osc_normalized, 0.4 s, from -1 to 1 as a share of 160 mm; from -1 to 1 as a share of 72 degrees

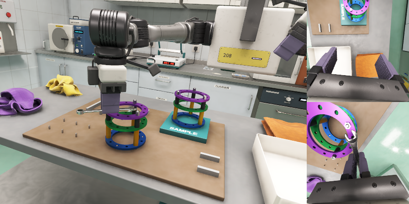R 687 -315 144, 0 0 -100, 76 65 0, 10. L 435 65 295, -7 -45 -89, -98 19 -1, 94. Camera 1055 -87 317, -89 -29 -34, -34 94 8

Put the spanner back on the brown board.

[-0.056, 0.223, 0.072, 0.000, -0.001, 0.125, 1.00, 0.000, 0.000, 0.000, 0.000, 0.000, 0.000, -1.00]
